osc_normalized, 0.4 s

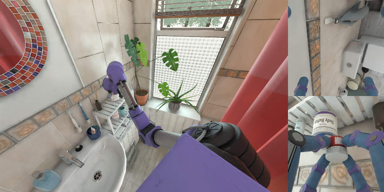R 718 -308 564, 59 -6 -81, 64 65 42, 37, tips 0 -27 177, 29 0 178, 1 30 177, -27 -1 177. L 351 371 755, 41 15 -90, -22 -94 -26, 195, tips 0 110 179, 110 0 179, 0 -110 179, -110 0 179. Head -43 35. Camera 84 -60 971, 60 -55 -58, -68 -73 0

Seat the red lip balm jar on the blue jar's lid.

[0.292, -0.190, 0.158, 0.005, 0.143, 0.095, 0.77, 0.000, 0.000, 0.000, -0.006, -0.003, -0.006, 0.000, 0.000, 0.000, -0.003, -0.006, 0.004, 0.000, 0.000, 0.000, 0.000, 0.000, 0.000, -1.00, 0.000, 0.000, 0.000, 0.000, 0.000, 0.000, 0.000, 0.000, 0.000, 0.000, 0.000, 0.000, 0.000, 0.000]
